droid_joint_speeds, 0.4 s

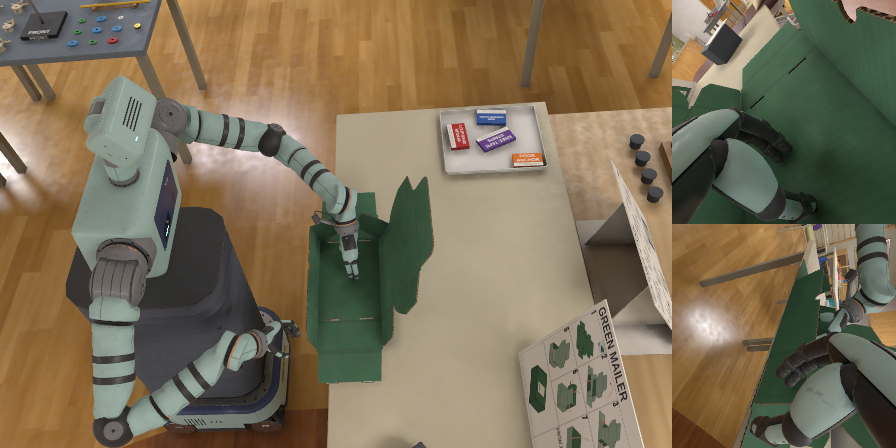R joints -5 58 -9 133 72 -54 -33, 375 -251 64, 49 -7 -87, 26 96 6, 42, tips 13 12 104, 18 67 105, 4 67 105. L joints 59 27 -55 75 92 -65 -14, 522 -2 16, 0 0 -100, -22 98 0, 44, tips 12 -11 105, 18 -67 105, 4 -67 105. Torso joints 239. Base. Camera 660 -950 1519, -10 59 -80, 99 2 -11

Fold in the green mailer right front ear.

[0.01, 0.00, -0.01, 0.00, -0.01, -0.01, 0.02, 0.47, 0.000, 0.000, 0.000, 0.000, 0.000, 0.000, 0.000, 0.000, 0.000, 0.00, 0.01, 0.00, 0.03, -0.01, 0.00, 0.03, 0.46, 0.000, 0.000, 0.000, 0.000, 0.000, 0.000, 0.000, 0.000, 0.000, 0.000, 0.000, 0.000, 0.000]
